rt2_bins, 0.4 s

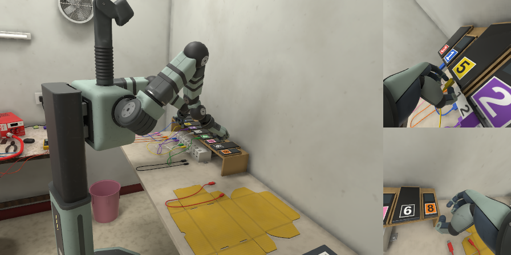R 524 -198 201, 40 29 -87, 57 -82 -1, 14, tips 14 21 91, 14 59 92, 6 36 62, -8 33 55. L 656 239 105, 14 9 -99, -28 -95 -12, 9, tips 13 -24 90, 15 -54 92, 5 -38 53, -9 -36 47. Base. Camera -348 -921 647, 65 68 -33, 74 -67 8

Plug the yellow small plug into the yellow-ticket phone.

0 128 128 128 128 128 128 211 128 128 128 128 128 128 128 128 128 128 128 128 126 129 128 120 116 128 229 128 127 128 128 128 128 128 129 133 129 129 132 128 128 128
